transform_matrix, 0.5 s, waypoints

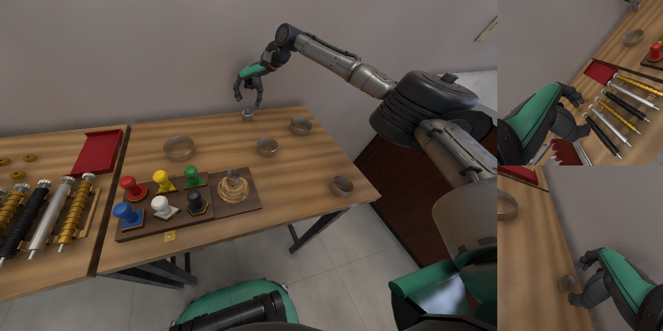R 709 -186 82, -1 0 -100, 70 71 -1, 57, tips 15 11 124, 24 83 125, 6 83 125, -10 40 66, -22 39 59. L 416 474 203, 0 0 -100, -94 35 0, 42, tips 15 -18 124, 24 -76 125, 7 -75 125, -10 -41 66, -22 -39 59. Base. Camera 171 -23 395, 60 -21 -77, -26 -96 6
right matrix: -0.713 0.701 -0.008 0.709 0.701 0.713 0.000 -0.186 0.006 -0.006 -1.000 0.082; gripper: 0.057; thumb: 0.015 0.011 0.124; index: 0.024 0.083 0.125; middle: 0.006 0.083 0.125; ring: -0.010 0.040 0.066; little: -0.022 0.039 0.059
left matrix: -0.346 -0.938 0.001 0.416 -0.938 0.346 0.000 0.474 0.000 -0.001 -1.000 0.203; gripper: 0.042; thumb: 0.015 -0.018 0.124; index: 0.024 -0.076 0.125; middle: 0.007 -0.075 0.125; ring: -0.010 -0.041 0.066; little: -0.022 -0.039 0.059
base: 0.000 0.000 0.000

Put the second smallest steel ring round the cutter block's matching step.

right matrix: -0.713 0.701 0.009 0.708 0.701 0.713 -0.005 -0.188 -0.010 0.003 -1.000 0.036; gripper: 0.049; thumb: 0.015 0.017 0.124; index: 0.024 0.077 0.125; middle: 0.006 0.077 0.125; ring: -0.010 0.039 0.065; little: -0.021 0.040 0.058
left matrix: -0.346 -0.938 0.001 0.417 -0.938 0.346 0.000 0.474 0.000 -0.001 -1.000 0.203; gripper: 0.041; thumb: 0.015 -0.019 0.124; index: 0.024 -0.075 0.125; ring: -0.010 -0.041 0.065; little: -0.021 -0.039 0.059
